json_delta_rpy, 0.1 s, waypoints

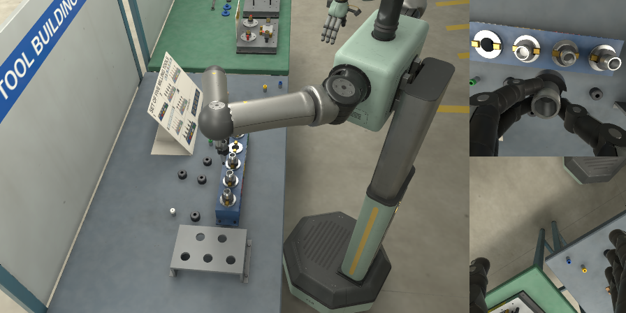R 373 -428 364, 0 0 -100, 0 100 0, 126, tips 0 -75 145, 23 74 147, 0 74 147, -23 74 147. L 454 315 254, 1 0 -100, -53 85 0, 16, tips 0 16 143, 23 -13 145, 0 -18 146, -23 -78 145. Base. Camera -229 1071 1346, 42 -51 -75, -81 -59 -5

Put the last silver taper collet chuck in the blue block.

{"right": {"position": {"x": -0.5, "y": -0.4, "z": -0.6}, "rotation": {"roll": 0.1, "pitch": -0.1, "yaw": 0.0}}, "left": {"position": {"x": 32.0, "y": -92.5, "z": 7.2}, "rotation": {"roll": -0.5, "pitch": 0.0, "yaw": 9.1}, "grip": 0.02, "thumb": {"thumb_x": 0.0, "thumb_y": -28.0, "thumb_z": -14.1}, "index": {"index_x": 0.0, "index_y": 21.6, "index_z": -10.1}, "middle": {"middle_x": 0.0, "middle_y": 26.9, "middle_z": -12.9}, "ring": {"ring_x": 0.0, "ring_y": 0.1, "ring_z": 0.1}}, "base": {"forward": -0.1, "left": 0.0, "turn_left": 0.0}}
